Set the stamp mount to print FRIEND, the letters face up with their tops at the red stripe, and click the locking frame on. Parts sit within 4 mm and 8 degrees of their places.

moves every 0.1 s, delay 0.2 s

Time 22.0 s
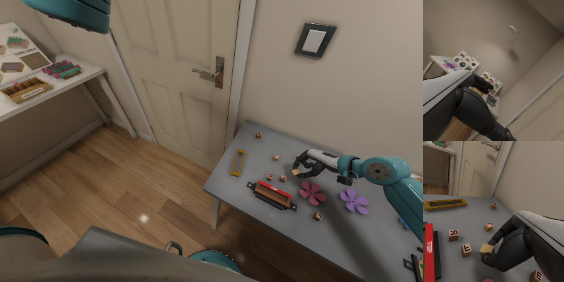C550 R582622317471596498482496598006t515531624i515561625m507544567e618583225 L440501346492510599600500508096t515512623i521394624m504394625e413472272

R500494508507501470500
R501500509507502470500
R501506509508501469500m500501498
R500512507508501469500
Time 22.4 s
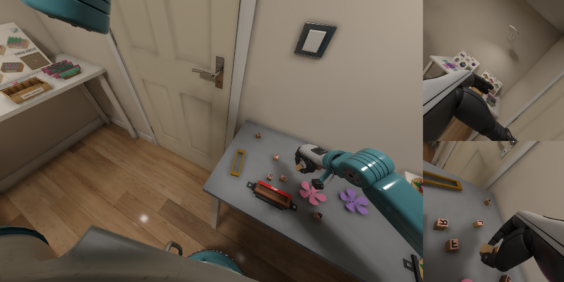C550 R584618320516598509481494598006t515531624i515561625m507544564e617583229 L441501346492510599600500508096t515512623i521394624m504394625e413472272

R499515505507501469500
R499516504506501472500
R500516503505501477500
R501514503504501485500
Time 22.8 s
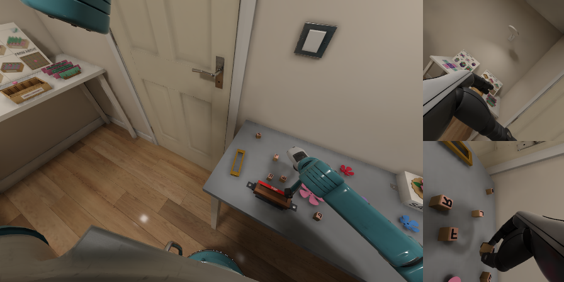C550 R585622323553583518480492598007t515531624i515561625m507545563e609589233 L441501346492510599600500508096t515512623i521394624m504394625e413472272

R501511502502500493500
R501508501
hold
hold
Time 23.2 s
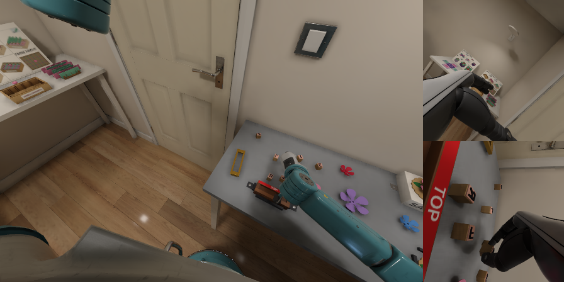C550 R586628325571567521479492597007t515531624i515561625m507545562e603593234 L441501346492510599600500508096t515512623i521394624m504394625e413472272

hold
R500501500
R500503501
R499504501
R499504500
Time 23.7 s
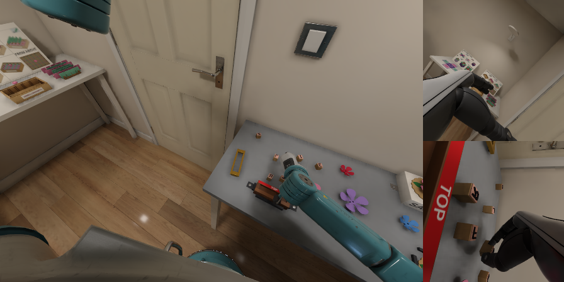C550 R586629325571567521479492597007t515531624i515561625m507545562e603594234 L440501346492510599600500508096t515512623i521394624m504394625e413472272

R500504500
R500504500499500501500
R500504500
R500504500
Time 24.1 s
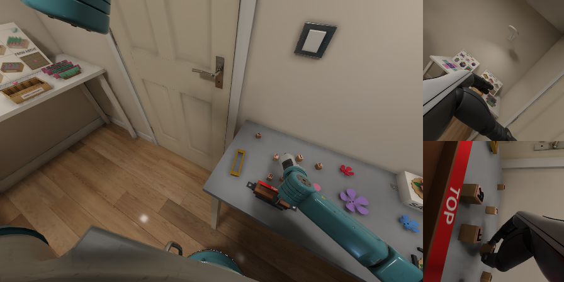C550 R586630325571567521479492597007t515531624i515561625m507545562e602594234 L440501346492510599600500508096t515512623i521394624m504394625e413472272

R500503500
hold
hold
Rt501505499i501495499
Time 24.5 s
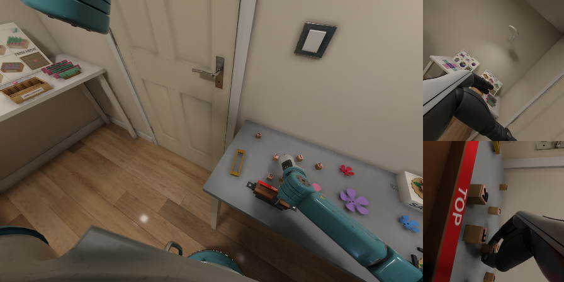C550 R586632325570568520479492597007t515531624i515561625m507545562e602594234 L440501346492510599600500508096t515512623i521394624m504394625e413472272

Rt501500500i500499500
Rt500499500i500501500
Rt500498500i500501500
Rt500498500i500502500
Rt500497500i500503500
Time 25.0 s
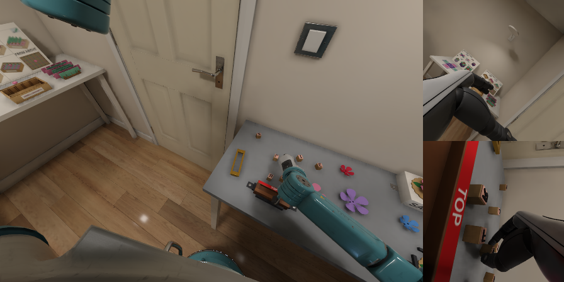C550 R586632325570568521479492597008t515530624i515562626m507545562e602594234 L440501346492510599600500508096t515512623i521394624m504394625e413472272

Rt500492500i500509500m500499504
Ri500509500
Rm500500506
Rm499500506
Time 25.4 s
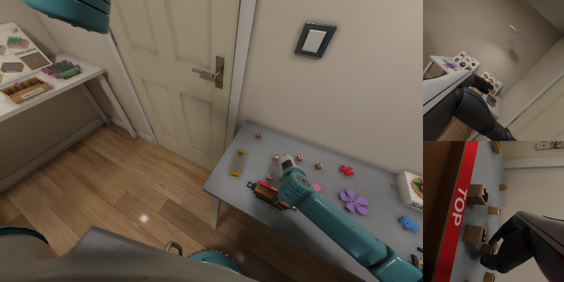C550 R586632325570568521479492597014t515526624i515566626m507544563e602594234 L440501346492510599600500508096t515512623i521394624m504394625e413472272

Rm499500506
Rm500500505
R499497500m500500502
R499491499m500500502
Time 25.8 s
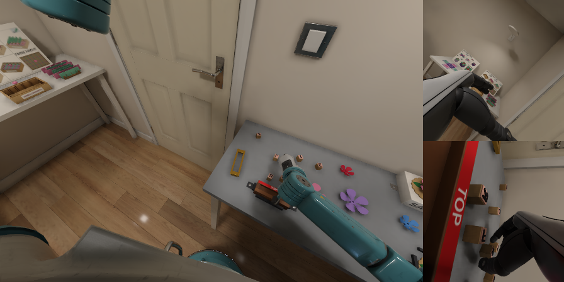C550 R586632325570568521479492597022t515521624i515573626m506544571e602594234 L440501346492510599600500508096t515512623i521394624m504394625e413472272

R496483496
R492477493e503497503
R488475490e502498504
R486476488e499500504
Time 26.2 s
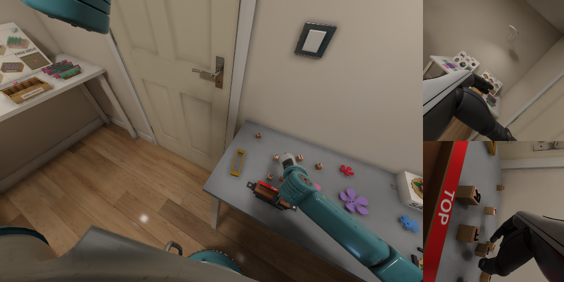C550 R585628324570568521479492597023t515520624i515573626m506543574e603594234 L440501346492510599600500508096t515512623i521394624m504394625e413472272

R487480489e497501503
R490486492e496501503
R494492495e497501502
R497497498e498500501
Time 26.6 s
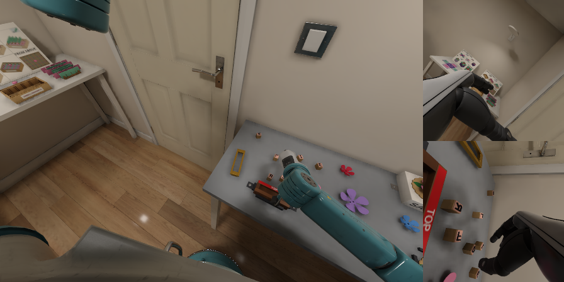C550 R580619320570568521479492597023t515520624i515573626m506543574e603593235 L440501346492510599600500508096t515512623i521394624m504394625e413472272

Re499500501
hold
hold
R501500500500505504500
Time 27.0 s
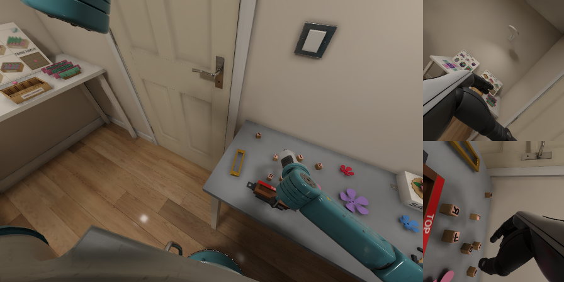C550 R578616318570568521479492597023t515520624i515573626m506543574e602594236 L440501346492510599600500508096t515512623i521394624m504394625e413472272

R503500500499510509500
R505499500498515514500
R506499500498518518500
R506500500500521520500
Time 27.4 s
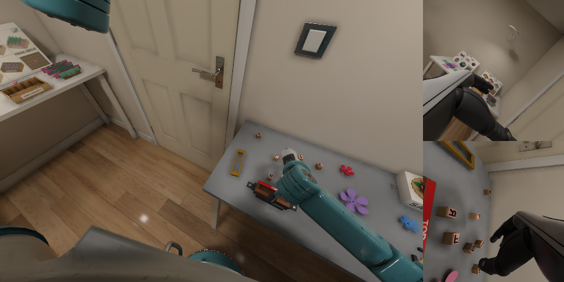C550 R579616318565574513489492599023t515520624i515573626m506543574e601594237 L440501346492510599600500508096t515512623i521394624m504394625e413472272

R507500499502522520500
R507499498503522521500
R507499498505522521500
R506500498507522520500e490506495
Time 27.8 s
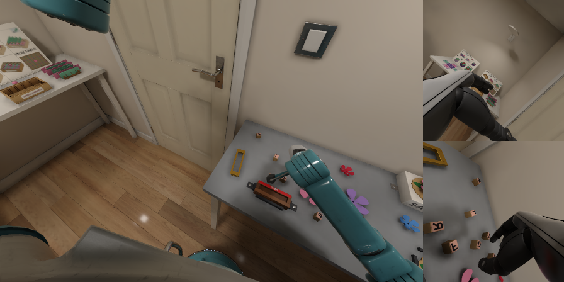C550 R580616317542591497523493597023t515520624i515573626m506543574e595597238 L440501346492510599600500508096t515512623i521394624m504394625e413472272

R506500498508523519500e491507493
R506501497510522518500
R506501497512522517500
R506501496513522516500
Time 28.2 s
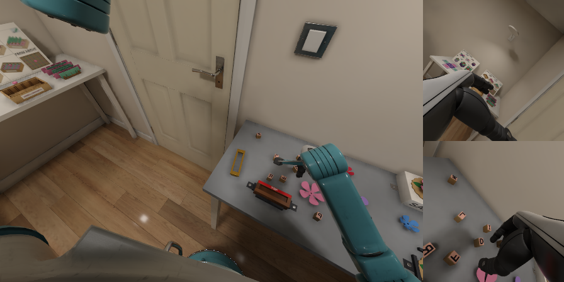C550 R582617316511599498555495583023t515520624i515573626m506543574e591600236 L440501346492510599600500508096t515512623i521394624m504394625e413472272

R506501495514522515500
R505502495516522514500
R504503495517522513500
R504503495518522511500e487507476
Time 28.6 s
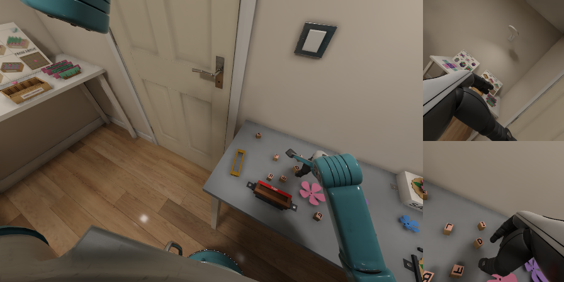C550 R584617315490598518580497560023t515520624i515573626m506543574e584604229 L440501346492510599600500508096t515512623i521394624m504394625e413472272

R504503495518521509500e494504476
R504503495515518507500e492504479
R504504495511513505500
R505505496506507502500
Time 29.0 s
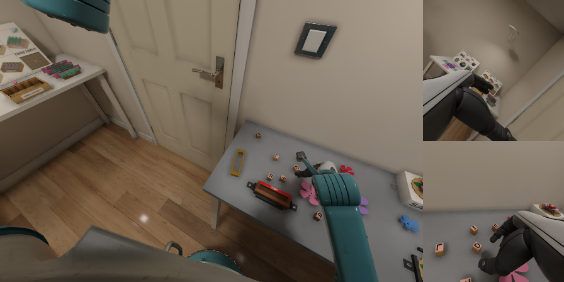C550 R585618314485587547595499531023t515520624i515573626m506543574e578608219 L440501346492510599600500508096t515512623i521394624m504394625e413472272

R505505497
R504503498
R501501499500500500500
hold
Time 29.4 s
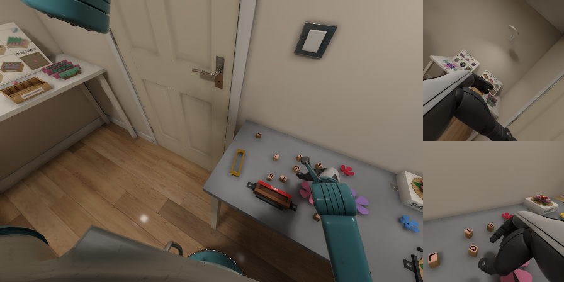C550 R587619313487583555598500522023t515520624i515573626m506543574e576609214 L440501346492510599600500508096t515512623i521394624m504394625e413472272

hold
R501505506t500503500i500497500
R502509512
R502514517t500507499i500492499m500500498e506498512
R502516520t500501500i500498500m500500501e509497513
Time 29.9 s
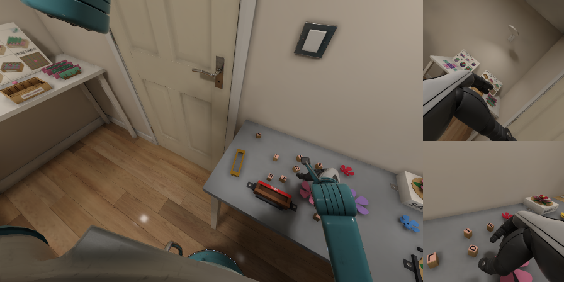C550 R588620314487583555598500522022t515521624i516573626m506543574e576609214 L440501346492510599600500508096t515512623i521394624m504394625e413472272

R502517518t500504499i500495499m500500499e509497512
R501516515t500498500i500502500m500500501e505498510
R500512510
R499508506t500498501
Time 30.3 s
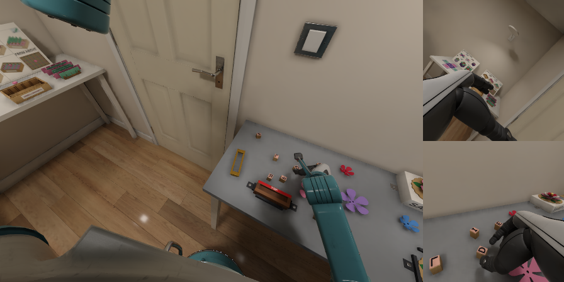C550 R588627321487583555598500522015t515525624i516568625m506543574e578608219 L440501346492510599600500508096t515512623i521394624m504394625e413472272

R499504503
hold
hold
hold
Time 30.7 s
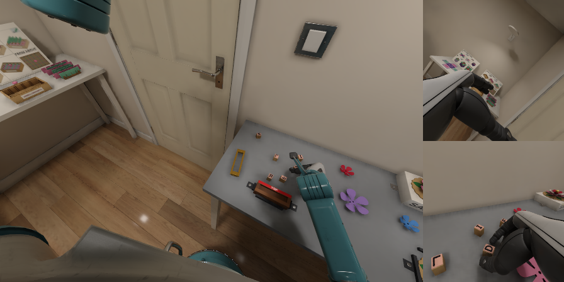C550 R588631324487583555598500522017t515524624i516569625m506543574e578608221 L440501346492510599600500508096t515512623i521394624m504394625e413472272

Rt500506500i499496500
hold
Rt500506500i500496500
Rt500505500i500495500
Rt500504500
Rt500505500i500495500
